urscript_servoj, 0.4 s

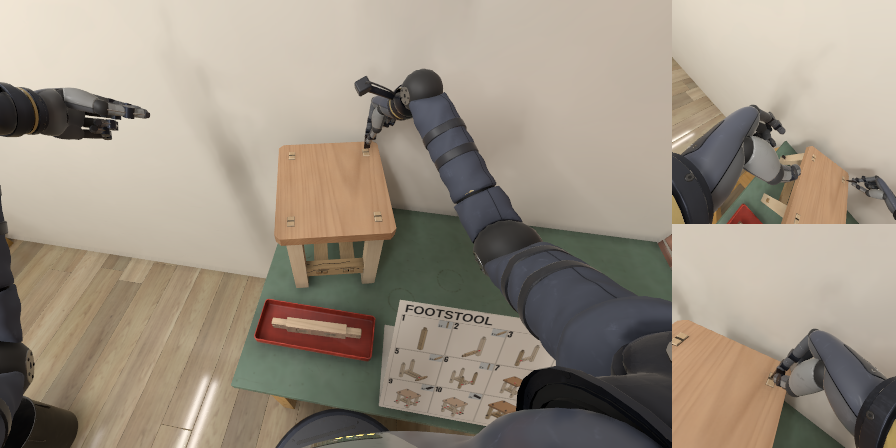R joints 45 19 -17 72 27 -70 25, 718 -245 349, 8 26 -96, 98 -18 4, 0, tips 15 35 125, 17 51 125, 6 45 63, -10 43 55, -22 42 51. L joints 44 26 -8 94 52 -82 77, 662 201 524, 22 -86 -45, -83 -41 38, 37, tips 15 -11 125, 15 -82 125, 6 -43 74, -10 -40 66, -21 -39 59. Torso joints 880. Base. Head -14 54. Camera 122 -17 842, 58 -14 -80, -24 -97 0
servoj([0.7826, 0.3402, -0.2931, 1.2525, 0.4642, -1.2209, 0.4366]) # right
rq_move(255) # right
set_thumb([0.015, 0.035, 0.125]) # right
set_index([0.017, 0.051, 0.125]) # right
set_middle([0.006, 0.045, 0.063]) # right
set_ring([-0.010, 0.043, 0.055]) # right
set_little([-0.022, 0.042, 0.051]) # right
servoj([0.7678, 0.4606, -0.1373, 1.6352, 0.9030, -1.4301, 1.3365]) # left
rq_move(157) # left
set_thumb([0.015, -0.011, 0.125]) # left
set_index([0.015, -0.082, 0.125]) # left
set_middle([0.006, -0.043, 0.074]) # left
set_ring([-0.010, -0.040, 0.066]) # left
set_little([-0.021, -0.039, 0.059]) # left
set_torso([0.880])
set_base([0.000, 0.000, 0.0000])
set_head([-0.2378, 0.9351])

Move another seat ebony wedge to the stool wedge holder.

servoj([0.6744, 0.4496, -0.2193, 1.4315, 0.5368, -1.3133, 0.4360]) # right
set_thumb([0.016, 0.047, 0.121]) # right
set_index([0.018, 0.046, 0.123]) # right
set_middle([0.006, 0.045, 0.062]) # right
servoj([0.7678, 0.4603, -0.1379, 1.6369, 0.9021, -1.4308, 1.3379]) # left
set_thumb([0.015, -0.011, 0.124]) # left
set_index([0.016, -0.082, 0.125]) # left
set_middle([0.006, -0.044, 0.074]) # left
set_ring([-0.010, -0.040, 0.065]) # left
set_little([-0.022, -0.039, 0.059]) # left
set_base([0.000, 0.000, 0.0004])
